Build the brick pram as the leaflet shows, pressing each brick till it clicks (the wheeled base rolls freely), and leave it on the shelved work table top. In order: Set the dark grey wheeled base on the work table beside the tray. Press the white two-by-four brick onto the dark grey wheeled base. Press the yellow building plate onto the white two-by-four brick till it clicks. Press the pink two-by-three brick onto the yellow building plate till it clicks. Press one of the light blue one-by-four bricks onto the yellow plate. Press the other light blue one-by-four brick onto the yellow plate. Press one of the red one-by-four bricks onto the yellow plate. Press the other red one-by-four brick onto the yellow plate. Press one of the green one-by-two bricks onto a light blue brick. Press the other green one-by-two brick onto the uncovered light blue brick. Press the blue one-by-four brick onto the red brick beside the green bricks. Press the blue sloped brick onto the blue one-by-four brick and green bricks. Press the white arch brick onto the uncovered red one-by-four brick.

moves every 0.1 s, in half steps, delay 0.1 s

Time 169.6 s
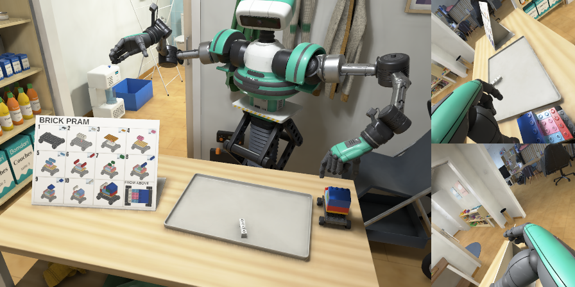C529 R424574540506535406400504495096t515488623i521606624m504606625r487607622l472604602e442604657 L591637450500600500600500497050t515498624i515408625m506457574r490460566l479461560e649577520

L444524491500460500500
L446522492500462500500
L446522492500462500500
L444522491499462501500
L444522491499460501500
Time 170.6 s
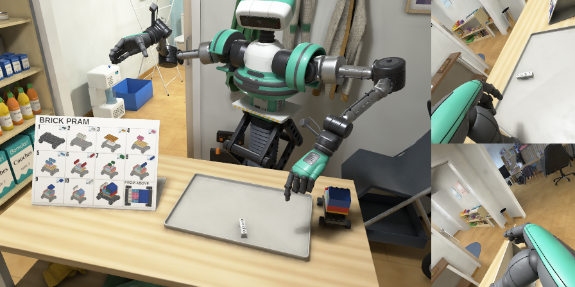C529 R424574540506535406400504495096t515488623i521606624m504606625r487607622l472604602e442604657 L561649445500600500577500564051t515498624i515408625m506457574r490460566l479461560e642583512

L473512492499474501500e469468481
L463516494500472500500
L450520493500468500500
L444522491500464500500
L444524491500460500500
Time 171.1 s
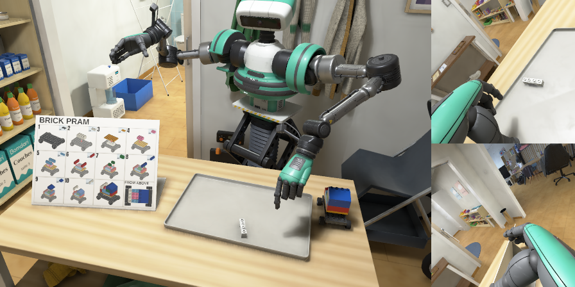C529 R424574540506535406400504495096t515488623i521606624m504606625r487607622l472604602e442604657 L553653443500600500560500580051t515498624i515408625m506457574r490460566l479461560e633573506

L447524490501460501500
L447522490501460501500
L447522490500460500500
L444522491499460501500
L444522491499460501500
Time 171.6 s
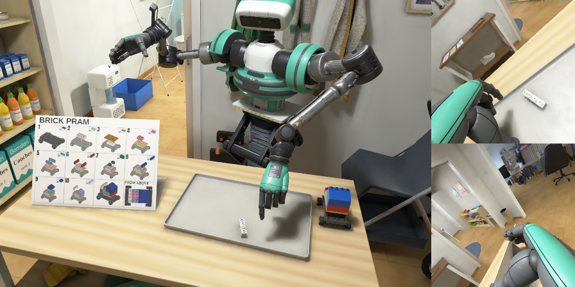C529 R424574540506535406400504495096t515488623i521606624m504606625r487607622l472604602e442604657 L538659440500600501530499595051t515498624i515408625m506457574r490460566l479461560e610567499

L447522490500462500500e416518487
L454524491500466500500e426524490
L461526492500472500500e436526494
L474524496500482500500
L489520498500492500500
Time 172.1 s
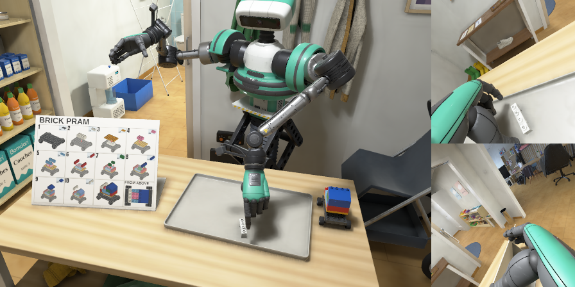C529 R424574540506535406400504495096t515488623i521606624m504606625r487607622l472604602e442604657 L524666438500600500497500600051t515498624i515408625m506457574r490460566l479461560e587572496

L500514500
L501506501
hold
hold
L500506500
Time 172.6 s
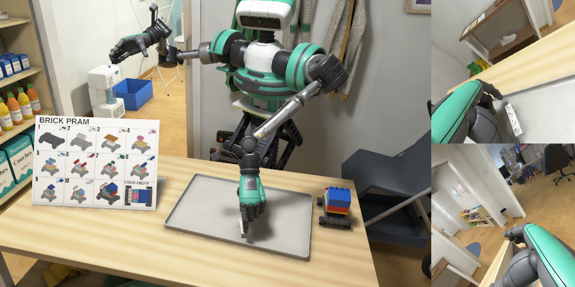C529 R424574540506535406400504495096t515488623i521606624m504606625r487607622l472604602e442604657 L523669438500600500495500600051t515498624i515408625m506457574r490460566l479461560e586573495

L499514501
L499522501
L500526500
L501526501
L501518501
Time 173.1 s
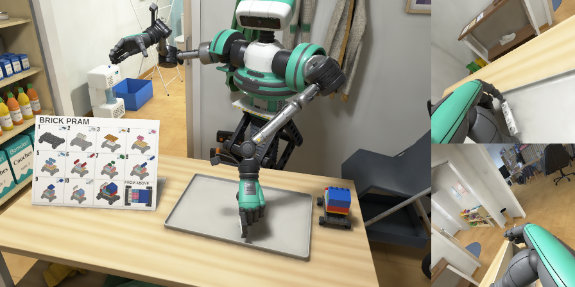C529 R424574540506535406400504495096t515488623i521606624m504606625r487607622l472604602e442604657 L523674438500600500495500600051t515498624i515408625m506457574r490460566l479461560e585576495

L500508500
hold
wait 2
Lt500495500i500506500
Lt500489500i500511500
Lt500488500i500511500
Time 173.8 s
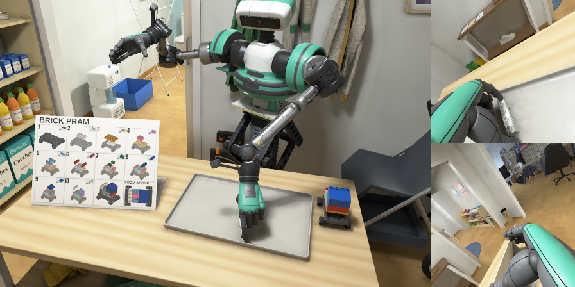C529 R424574540506535406400504495096t515488623i521606624m504606625r487607622l472604602e442604657 L523675438500600500495500600049t515497624i515410625m506457574r490460566l479461560e584577495

Li500508500m500500499r500500499l500500499
Lt502481498i502519498m500500497r500500497l500500497
Lt503468494i503532494
L500496500t502466493i503533493m500500497r500500497l501500497
L500488500t502465492i503536491m500500497r500500497
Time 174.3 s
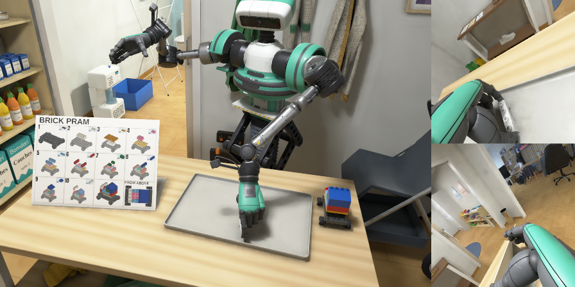C529 R424574540506535406400504495096t515488623i521606624m504606625r487607622l472604602e442604657 L523675438500600500495500600037t515489624i515417625m506456571r490460563l479461557e584577495

L503474503500502500500m500500497r500500497l501499498
L509458505500506500500m500500497r500500497l500500498
L525452508500516500500i505535492m500500497r500500497l500500498
L542458516500528500500t502469494i505532494m500500497l500500498
L555466519500536500500t502471495i504530495m500500497r500499498l500499498
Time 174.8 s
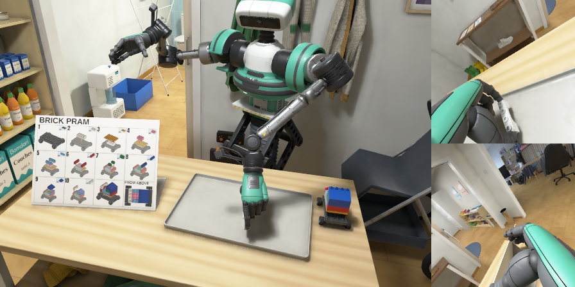C529 R424574540506535406400504495096t515488623i521606624m504606625r487607622l472604602e442604657 L528666440500600500506500600037t515489624i515417625m506456566r491460559l479460553e594571496

L561470522500538500500t502473495i503528495l500499498
L561472522500540500500t502474496i502527496m500499498
L559474523500540500500t502475496r499499499l500499499
L558474522500540500500t502474496i501528495m500499499
L558472522500538500500t502472495i502529494r500499499e599518537
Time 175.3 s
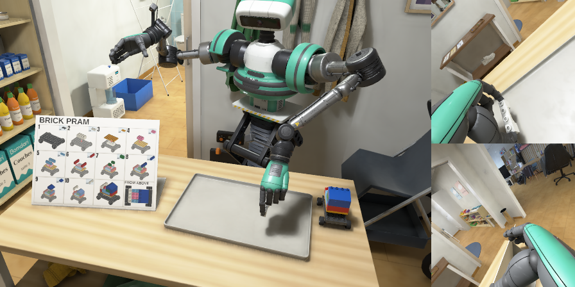C529 R424574540506535406400504495096t515488623i521606624m504606625r487607622l472604602e442604657 L543659445500600500540500591038t515489624i515417626m506455563r490459557l478459551e621570501

L554474521500534500500t503470494i503531493r500498499e587526537
L544480517500528500500e573540533
L536484513500524500500i503531494e564554530
L532484512501524499500t502470494i502530494e550540528
L534482516501530499500i502529494e533488529
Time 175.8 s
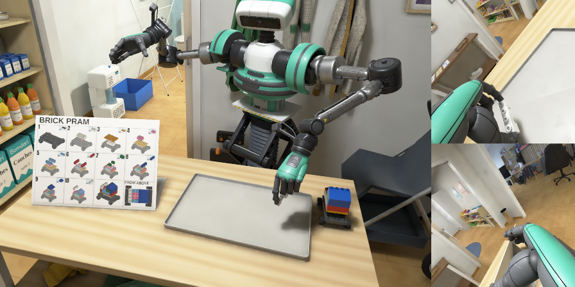C529 R424574540506535406400504495096t515488623i521606624m504606625r487607622l472604602e442604657 L554654449499600500560501580038t515489624i516417625m506455563r490457556l478458551e638578509

L542478519501534499500
L555474519500534500500
L561472519500536500500t502472495i503528495
L563472519499538499500i503527495
L563472519499540499500
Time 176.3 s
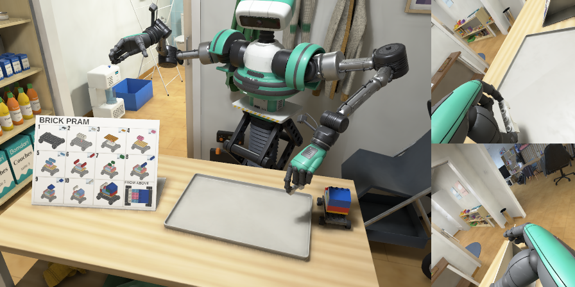C529 R424574540506535406400504495096t515488623i521606624m504606625r487607622l472604602e442604657 L568647455500600499583501555038t515489624i516417625m506455563r490457556l478458551e646568520

L562474520501540499500
L559472521501540499500
L559472523500542500500
L561472522500542500500
L562472520501540499500
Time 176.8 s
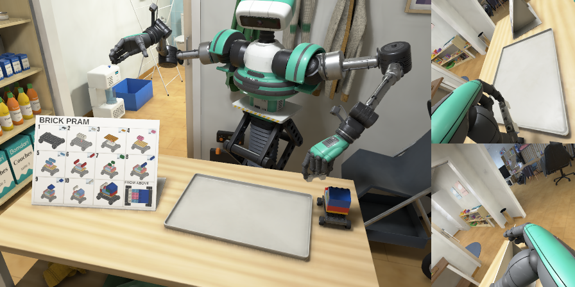C529 R424574540506535406400504495096t515488623i521606624m504606625r487607622l472604602e442604657 L582641460499600499596501526038t515489624i516417625m506455563r490457556l478458551e653569528

L562472520501540499500
L564474522501540499500
L564476522501540499500
L556490518501536496500
L543516514501528496500
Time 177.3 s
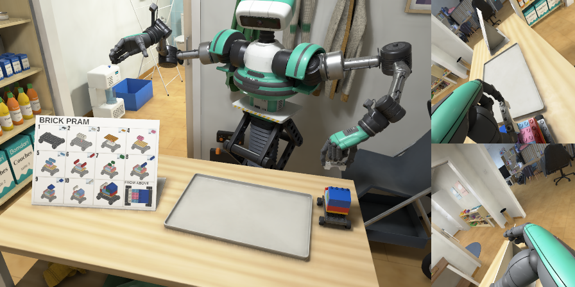C529 R424574540506535406400504495096t515488623i521606624m504606625r487607622l472604602e442604657 L599635466499600499599501489038t515489624i516417625m506455563r490457556l478458551e656571534

L526536510501518499500
L512544505501508499500
L503546500
L500546500
L500546500
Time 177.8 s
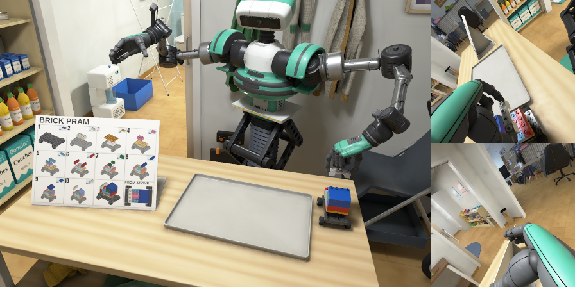C529 R424574540506535406400504495096t515488623i521606624m504606625r487607622l472604602e442604657 L602646467500600500598500481038t515489624i516417625m506455563r490457556l478458551e656573532

L500546500
L500538500
L500528500
L500516500
hold
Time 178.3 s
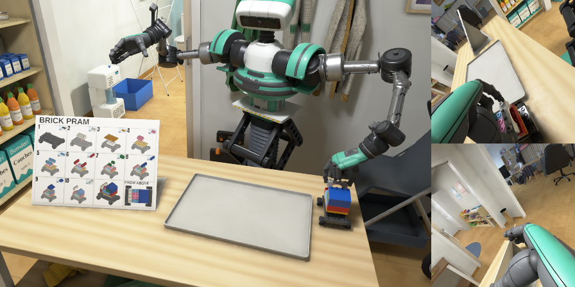C529 R424574540506535406400504495096t515488623i521606624m504606625r487607622l472604602e442604657 L602655467500600500598500481038t515489624i516417625m506455563r490457556l478458551e655576529

hold
hold
hold
L500500500t503472495i501528495
L499502499500498500500
L497504500
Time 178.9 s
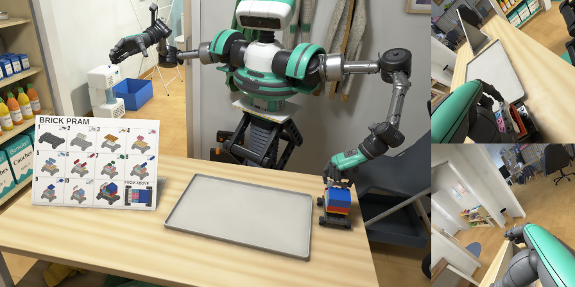C529 R424574540506535406400504495096t515488623i521606624m504606625r487607622l472604602e442604657 L602655467500600500598500481038t516490624i515417625m506455563r490457556l478458551e655576529

L497506500500498497500
L500506500
L500508500t501473496i504526496
L500508500
hold
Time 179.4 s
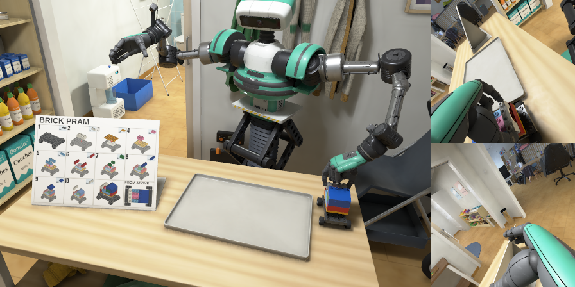C529 R424574540506535406400504495096t515488623i521606624m504606625r487607622l472604602e442604657 L602656467501600500598499482038t516490624i515417625m506455563r490457556l478458551e655576529

Lt500472495i502528495
Lt501470494i503529494
Lt501468494i503530494
hold
Lt501469494
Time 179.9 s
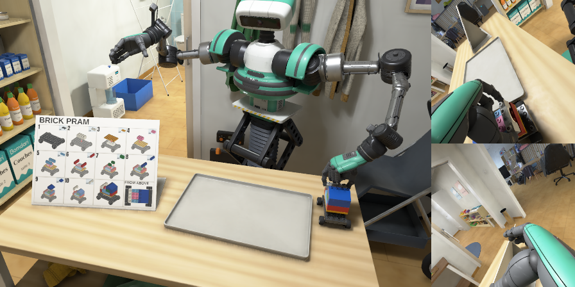C529 R424574540506535406400504495096t515488623i521606624m504606625r487607622l472604602e442604657 L602657467501600500598499483038t516490624i515417625m506455563r490457556l478458551e655576529

L501498501
L501492501
L500490500500502500500
L500494503
L500500503500502500500t502470495i503529495
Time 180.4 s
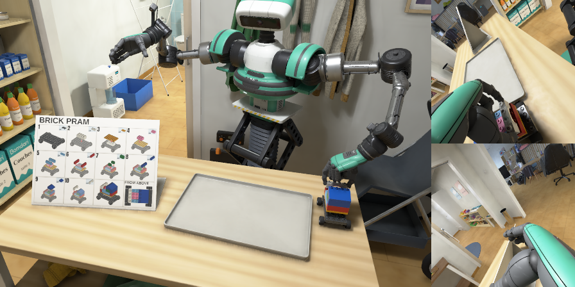C529 R424574540506535406400504495096t515488623i521606624m504606625r487607622l472604602e442604657 L602655467501600500598499482038t515490624i515417625m506455563r490457556l478458551e655576529

L501504501
L500508500
L500510500t502469494i501530494
Lt502468494i501531493
L500504500
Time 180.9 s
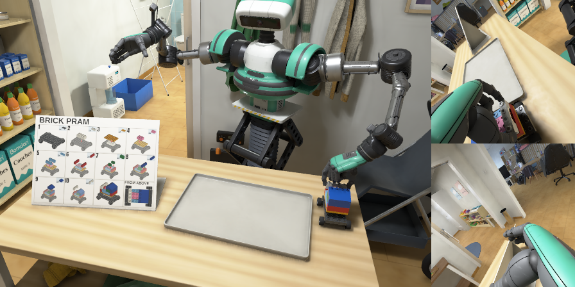C529 R424574540506535406400504495096t515488623i521606624m504606625r487607622l472604602e442604657 L602657468501600500598499481038t513489624i515417625m506455563r490457556l478458551e655576529

Lt504470494i503530494
Lt504471495i503529495
Lt503472495i503528495
L500506500i503527495
L501514501
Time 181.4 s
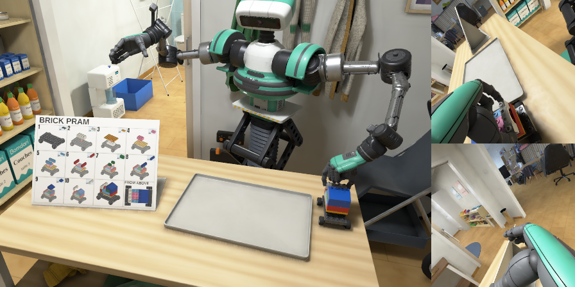C529 R424574540506535406400504495096t515488623i521606624m504606625r487607622l472604602e442604657 L602657467501600500598499481038t514490624i515417625m506455563r490457556l478458551e655576529

L501518501
L500520500
L501520501
L501520501
L503516500
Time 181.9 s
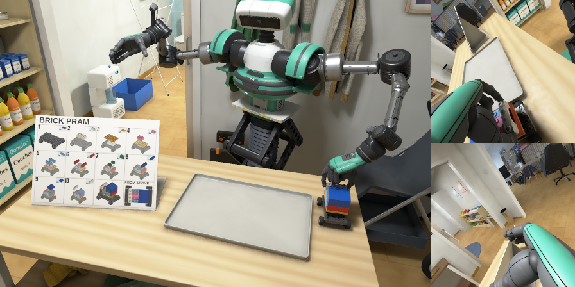C529 R424574540506535406400504495096t515488623i521606624m504606625r487607622l472604602e442604657 L601658468501600499598499481038t514490624i515418625m506455563r490457556l478458551e655576528

L503512500
L503510500
Lt503470495i503528495
hold
hold
